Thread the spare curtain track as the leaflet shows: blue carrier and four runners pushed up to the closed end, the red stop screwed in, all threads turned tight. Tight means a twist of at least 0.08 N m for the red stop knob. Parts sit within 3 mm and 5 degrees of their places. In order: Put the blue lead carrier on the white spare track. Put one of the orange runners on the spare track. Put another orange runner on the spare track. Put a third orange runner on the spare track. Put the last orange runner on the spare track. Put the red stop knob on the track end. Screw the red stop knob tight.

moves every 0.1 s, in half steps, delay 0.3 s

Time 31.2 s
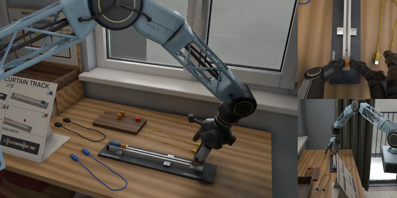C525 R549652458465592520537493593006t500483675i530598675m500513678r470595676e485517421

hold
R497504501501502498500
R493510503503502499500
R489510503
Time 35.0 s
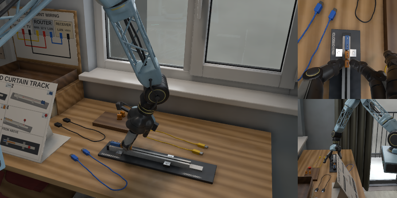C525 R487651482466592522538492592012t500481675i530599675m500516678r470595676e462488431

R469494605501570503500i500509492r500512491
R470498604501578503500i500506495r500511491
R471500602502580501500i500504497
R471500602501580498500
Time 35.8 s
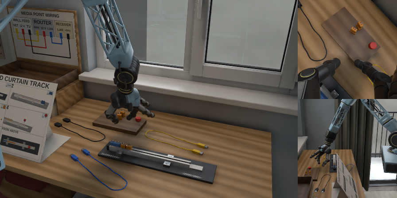C525 R477644523495591540596494527034t500470675i530624658m500527678r470621660e443481449

R481500570501522498500
R488500547501510498500
R498500520
R500498504
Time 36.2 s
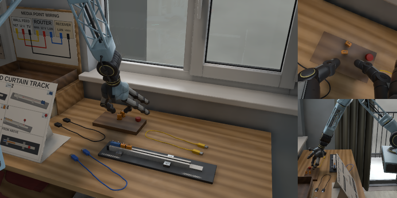C525 R472644541509591540599494492034t500470675i530623659m500527678r470625657e432483462

hold
hold
R501526498t500502500i500502498m500497500
R504550498500498500500t500504500m500495500
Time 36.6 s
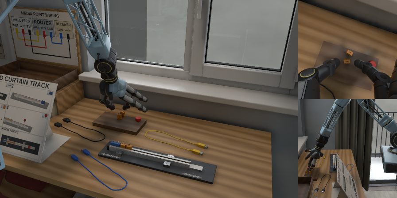C525 R471644545510591540599493489034t500470675i530623659m500527678r470625657e430483465

R505548499
R503526499t500504500m500495500
R497510498t500504500m500495500
Rm500495500
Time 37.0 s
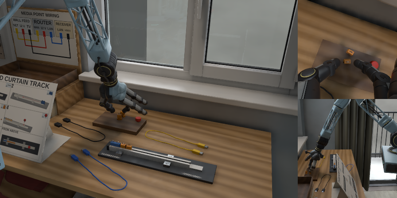C525 R471650545510591540599493490031t500471675i530622659m500525678r470625657e436487464

Rt500504501m500495500
R500500500t500504501m500495500
Rt500504500m500495500
Rt500502499i500502498m500495498r500499501
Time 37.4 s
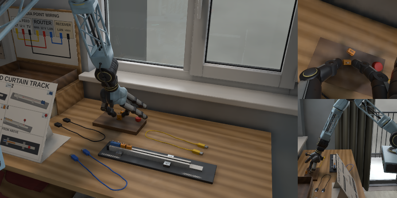C525 R472653545510591540599493490020t500476675i530622659m500519678r470625657e441490463

Rt500506497i500499501m500489495r500494505
Rt500510496i500495504m500483492r500493506
R499498497t500511496i500492506r500493506
R493488489500506500500t500511496i500491507m500484494r500492506
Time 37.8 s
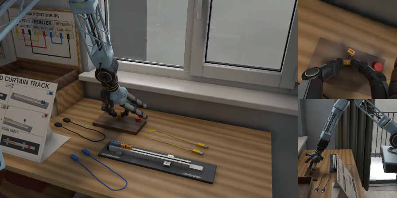C525 R472653545510591540599493490017t500478676i530622660m500517679r470625657e441490463

R484480476500516500500i500492506r500492506
R472484462500530500500i500492505r500492506
R463498452500538500500t500511496r500492505
R473510460500528500500i500496503r500492505
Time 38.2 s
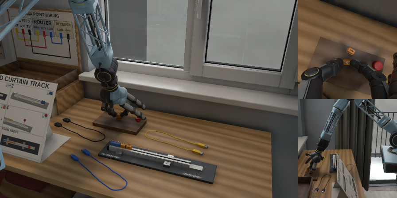C525 R471653544511591540599493489014t500478676i530614665m500515677r470617663e440489462

R484516476500514500500i500494504r500492505
R491516492i500494503r500492504
R495510497i500501499
hold
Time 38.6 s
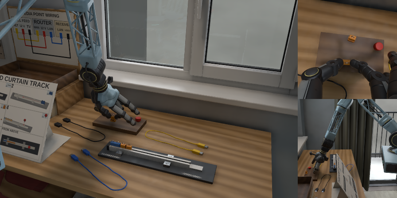C525 R465651535520591537594493466015t500478675i530607671m500516678r470606671e446487454

Rr500495502
hold
hold
Rt500506498i500503499m500492497r500500501
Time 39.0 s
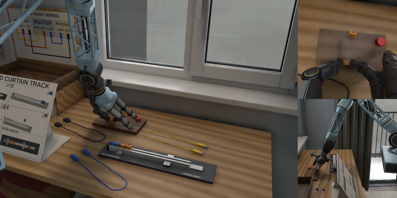C525 R464653534520591537594493465015t500478675i530602674m500516678r470599674e448488454

R500498500t500501500i500499500m500499500r500503499
R500496500t500499500i500499500m500501500
Rt500499500i500498501
R500498500t500499500i500501500m500500499
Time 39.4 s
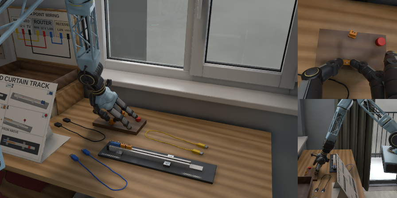C525 R464653534520591537594493465015t500478676i530603673m500516678r470595676e448488454

R500494500500498500500t500499500i500502499m500501500r500502499
R500482500500490500500t500495500i500504498m500505500r500505497
R500472500500476500500m500506500
R503476499497452501500t500497500i500507495r500507496
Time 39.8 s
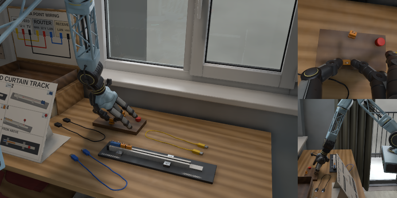C525 R464653534520591537594493465019t500476676i530603674m500518678r470598675e447488454

R504486500497430501500i500512492r500514491
R504492500499420502500t500501500i500510493r500515490
R508492498500420500500i500516488r500515490
R505492499500420500500i500511491r500511492
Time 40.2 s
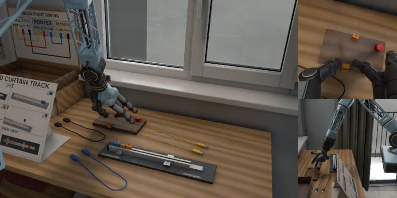C525 R464648534513591539598493484028t500472676i530605672m500523678r470603672e443483453

R503494502497420501500t500501500i500507494r500507494
R503494502497420501500i500505496
R505494503498420499500i500507494r500502498e517528515
R505492503500424500500i500509492
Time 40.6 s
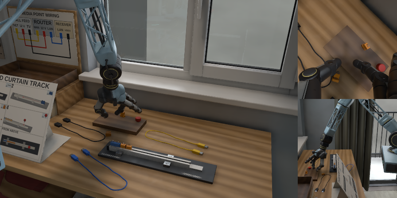C525 R464646534487591538587493548028t500473676i530618663m500524678r470622659e447486452

R506490506499432502500i500505496r500503497
R504492505499460502500i500503497r500505496
R502498501500486500500
hold
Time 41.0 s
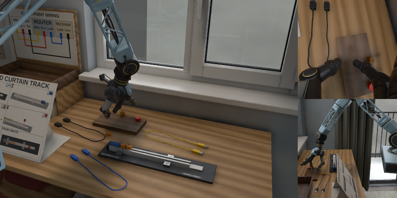C525 R465645534469592524546493588027t500474676i530622659m500524678r470621660e451492455

hold
R497500477t500498500m500502500
R494498452t500496500m500504500r500502498
R494494436m500504500
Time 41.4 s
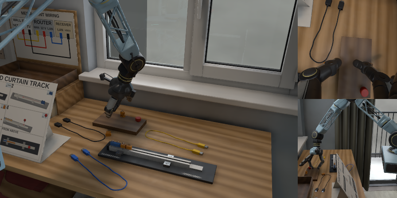C525 R465644534466592520535493593027t500474676i530624657m500524678r470623659e451493455

R493494435t500497500
R494496445
R495496457
R498498476
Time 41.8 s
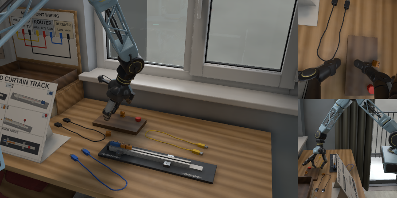C525 R465644526466592520535493593033t500471676i530625657m500527678r470623658e452489450

R500500493
hold
hold
R501506503498468503500t500501500r500502498
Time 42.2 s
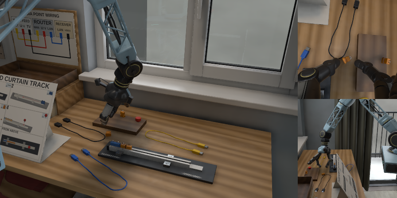C525 R464643517466592520535492593036t500470676i530625657m500528678r470623659e452486444

R500514507500434507500m500499500e523546535
R502520513499420509500r500503497e527558544
R501516510498420508500e521558547
R499512509498422508500e514556550
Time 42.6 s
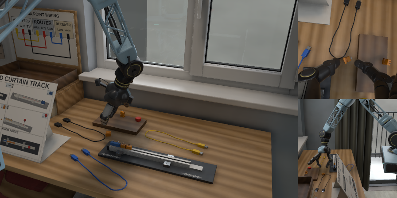C525 R463643517463592517527493596036t500470676i530625657m500528678r470623659e453487445

R498512511498422508500
R498512511496420507500
R497512510492420505500
R495512509492420505500
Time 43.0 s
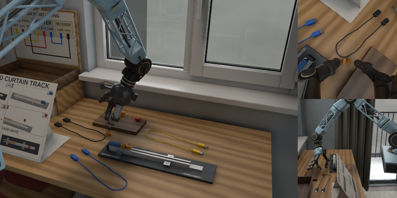C525 R463647518455588489463493593034t500470676i530625657m500527678r470622659e458502458

R494514510491420504500
R495514509492420502500
R492514509491422499500
R493516508491428499500
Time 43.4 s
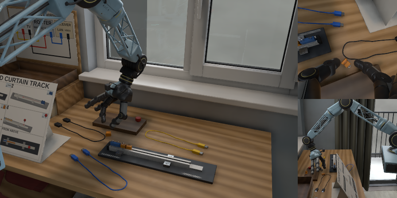C525 R463649519466585461418493557034t500470676i530625657m500527678r470622659e454512470

R493520508493438500500
R494514506496464500500
R496504502499486497500
R500500500
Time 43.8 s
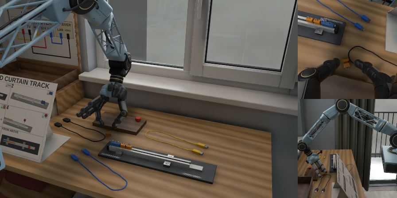C525 R463653521491582444400493506034t500470676i530625657m500527678r470622659e447516479

hold
hold
R500504500
R500510500
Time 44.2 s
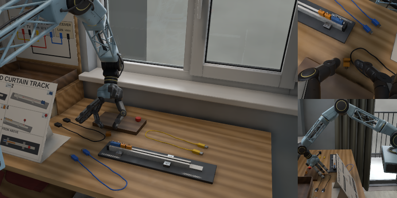C525 R463654521498582443400494495034t500470676i530625657m500527678r470622659e445516481

R500512500
R500512500
R500510500
R500512500
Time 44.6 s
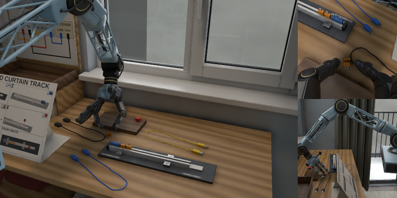C525 R463655521498582443400494495034t500470676i530625657m500527678r470622659e446517481

R500512500
R500512500
R500510500
R500510500
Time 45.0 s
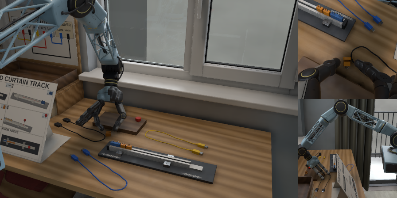C525 R463658521498582443400494495034t500470676i530625657m500527678r470622659e446519482

R500510500
R500508500
R500500500
Rt500499500
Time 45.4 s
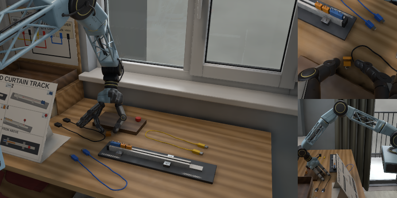C525 R463660521498582443400494495033t500471676i530625657m500527678r470622659e446520483

hold
hold
hold
hold
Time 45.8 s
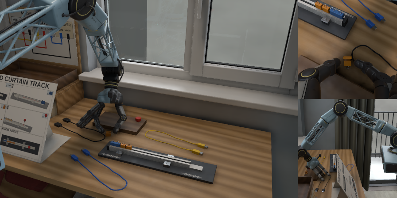C525 R463660522498582443400494495033t500471676i530625657m500527678r470622659e446520483

R499500497t500502500m500498500r500502498
Rt500504500m500495500
hold
Rt500504500m500495500
Rt500504500m500495500
Rt500504500m500495500
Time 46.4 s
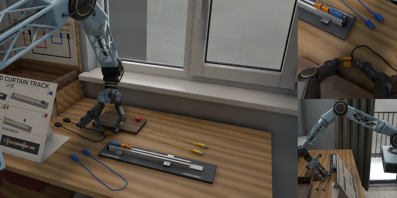C525 R463660521498582443400494495029t500472676i530625657m500525678r470622660e446520482

Rt500504500m500495500
Rt500504500m500495500
Rt500504500m500495500
Rt500501500m500499500
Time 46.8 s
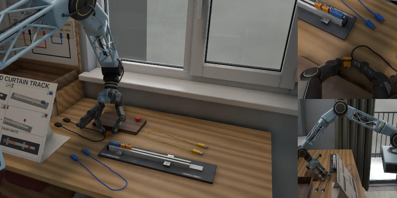C525 R463660521498582443400494495019t500477676i530625657m500519678r470621660e446520482

Rt500503499i500497502m500494498r500502498
R500500500t500506497i500493506m500489495r500498502
Rt500508497i500493506m500487494r500494505
Rt500509497i500492506m500487495r500492506
Rt500507498i500492506m500492497r500492506
Rt500503499i500492506m500497500r500496503
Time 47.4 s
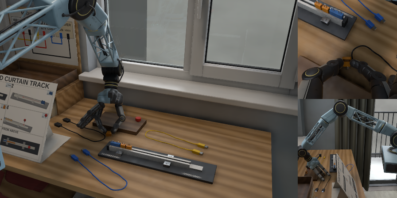C525 R463660521498582443400494495012t500479675i530620661m500515677r470619662e446520482

Rt500503499i500492505m500495499r500498502
Rt500504499i500492505m500493498
R500502500m500492498r500499500
R500498500t500505498i500494503m500491497
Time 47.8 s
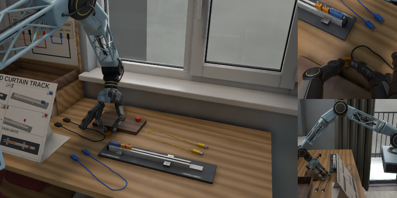C525 R463659521498582443400494495008t500481675i530612667m500513676r470612667e446519482

R500494500t500507498i500494503m500490496r500501499
R501488498t500508498i500494503m500488495r500502498
R501480498t500506498i500494503m500489495r500502498
R500476500t500502500i500494503m500493497
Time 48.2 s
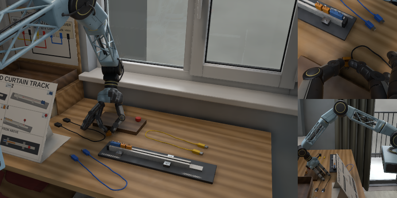C525 R463659521498582443400494495007t500482675i530604672m500512677r470607671e446519482

R499472502t500500501i500498501m500494497r500505497
R500476500i500502499r500507495
Rt500501500i500504498r500508495
R500496500t500502499i500504498m500495498
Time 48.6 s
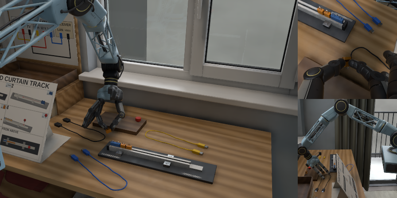C525 R463655521498582443400494495007t500483675i530597675m500513677r470603673e445516481

hold
hold
R501484498518506501500t500504499i500502499m500494498r500502498
R501470498536514503500
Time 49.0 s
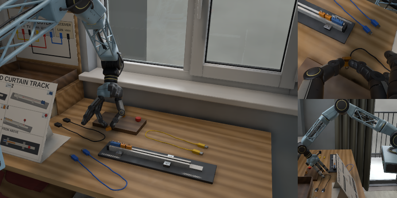C525 R463652521498582443400494495008t500481676i530600673m500512677r470610669e445514480

R501462498547516503500m500493498
R499474506550516502500i500498501m500491496r500503498
R497484510553516501500t500505498i500496502m500489495r500503498
R497488510554518500500t500506498i500495503m500488495r500503498
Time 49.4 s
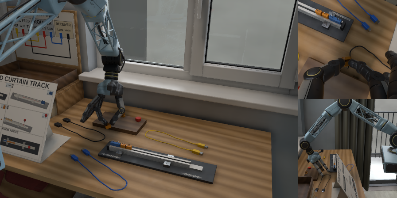C525 R463648521494590457400494500007t500482676i530602673m500512677r470607671e447507474

R497492510553518497500i500495502m500487494r500501499
R496498511553516497500t500507497i500496502m500485493
R494500513554516495500
R497500510554516493500t500508498
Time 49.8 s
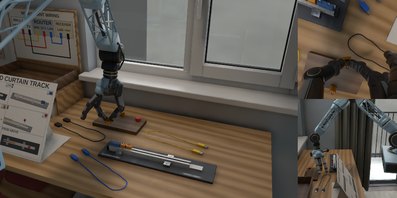C525 R462646525492600498401492511006t500483675i530597675m500512677r470606671e450489452

R494500510550514491500t500507498m500484493
R493500512547512491500
R493504512546512490500
R493506512546512490500e506512513
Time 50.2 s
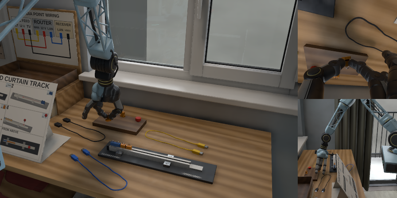C525 R461646529499594535402492519006t500483675i530595676m500512678r470603673e450483443

R492508514544512489500e527530509
R495516509542514485500e543550514
R496522507540514484500e547566526
R495532504532510486500e545572534
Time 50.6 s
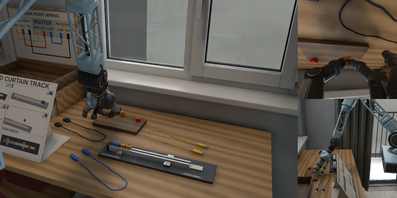C525 R460646532509578562404491525005t500484675i530595676m500512678r470603673e452485444

R497540501522506490500e541572532
R498532499513504494500e529552522
Rt500506498m500483491e513524510
R500500500503500499500t500503499i500499500m500487493
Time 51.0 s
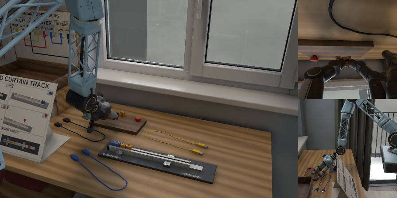C525 R459651534520562576405493531005t500484675i530595676m500512678r470603673e459495449

Rt500501500i500501500m500492496
Ri500503499r500507496
Ri500505498r500508495
R498504499i500505497m500493497
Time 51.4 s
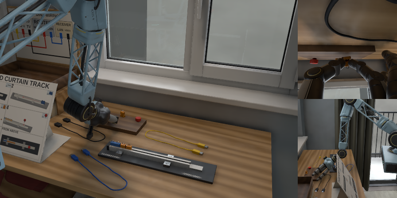C525 R459654534522559578405493532006t500483675i530594676m500512678r470603673e463502451

R500510500
R499512502
R500508500
R500496500t500504499i500501500m500492497r500501499
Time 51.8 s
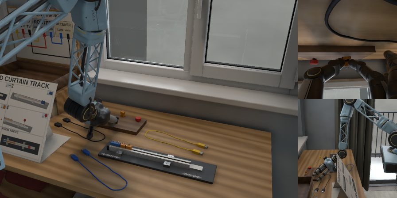C525 R459655534522559578405493532007t500482676i530600674m500512678r470611669e463503452

hold
Ri500500501
Rt500503499i500499501m500492496r500498501
Ri500498501r500496502
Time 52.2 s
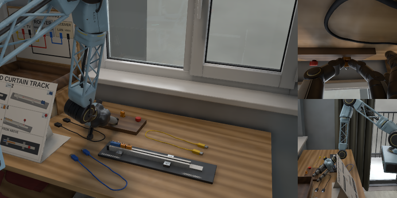C525 R459655534522559578405493532007t500482676i530601673m500512678r470611668e463504452

hold
Rt500502499i500500499m500496498r500499500
Rt500501500i500502499m500500501r500503498
Rt500499500m500501500
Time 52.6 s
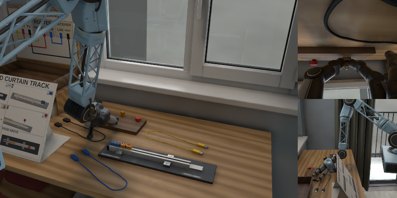C525 R459655534522559578405493532007t500482676i530600674m500512678r470608670e463503452

Ri500501500
Rt500498500m500501499
Rt500498500m500502500r500501500
Rt500495500i500501499m500505500r500502499
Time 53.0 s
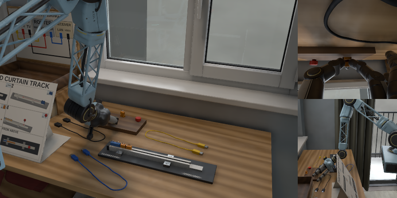C525 R459655534522559578405493532008t500482676i530602673m500513678r470610668e463503452

Rt500492500i500512493m500510500r500507495
Rt500490500i500516490m500511500r500510492
Rt500493500i500516489m500509500r500510492
Ri500511491r500508494
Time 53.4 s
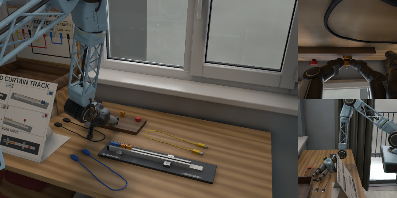C525 R459655534522559578405493532017t500478676i530604672m500518678r470612667e463503452

Rt500499500i500508493r500505496
Ri500506495
hold
Rr500501499
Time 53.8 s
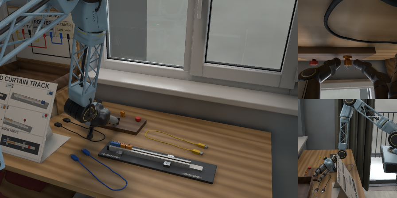C525 R459655534522559578405493532032t500471676i530621660m500526678r470624658e463503452

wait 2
R500490500t500503500m500497500
R500480500t500504499i500499501m500496499r500500499
R500472500499500502500t500502500i500500499m500499500r500501499
R500468500500504507500t500502500m500499500
R500470500500522528500t500505499i500498502m500494499r500502498
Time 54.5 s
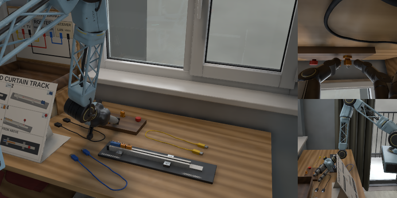C525 R459654534522559578405493532030t500472676i530624657m500525678r470623658e462501451

R500478500499540548500t500501500i500501499m500499500r500503497
R501486503497546559500r500504496e509478454
R501490503496548561500m500503501e516484451
R502488501494548560500
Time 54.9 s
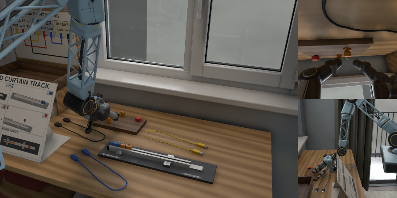C525 R459648534522562575411481542023t500475676i530624657m500522677r470621660e460495446

R501488503492548560500t500499500i500503497r500503497
R501490505490548559500i500503497r500503497
R503490507490548559500i500503497
R505490508488548558500i500503497r500503497
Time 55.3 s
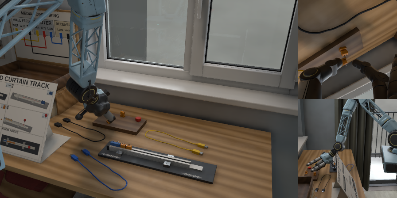C525 R459646534519572567442453567025t500475676i530619662m500523678r470621660e462492439

R507494509484550558500i500503497
R505498510480552556500r500503497
R503498514480552553500i500505496r500503497
R504498512481552547500r500503497
